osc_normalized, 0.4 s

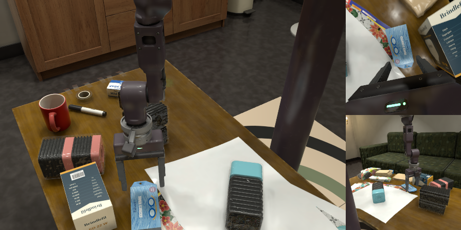R 440 161 44, 0 11 -99, 100 -1 0, 82. Camera 426 722 720, -9 -77 -64, -99 13 -2

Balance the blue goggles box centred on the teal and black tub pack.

[0.000, 0.008, -0.058, 0.000, 0.000, 0.000, -0.44]
